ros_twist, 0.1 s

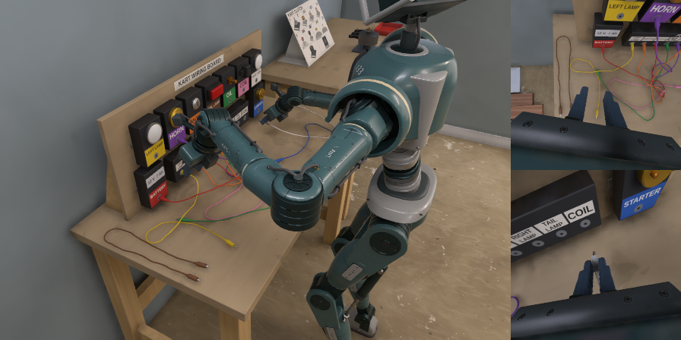R 560 -267 79, 67 -11 -74, -18 -98 -2, 11. L 444 367 273, 48 -12 -87, -25 -97 0, 28. Base. Camera -104 1018 882, 39 -71 -59, -88 -48 -1

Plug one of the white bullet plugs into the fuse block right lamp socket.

right_twist: {linear: {x: 0.027, y: 0.215, z: -0.002}, angular: {x: 0.04, y: 0.00, z: 0.36}}
right_gripper: {position: 0.000}
left_twist: {linear: {x: 0.000, y: 0.000, z: 0.000}, angular: {x: 0.00, y: 0.00, z: 0.00}}
left_gripper: {position: 0.028}
cmd_vel: {linear: {x: 0.000, y: 0.000}, angular: {z: 0.00}}
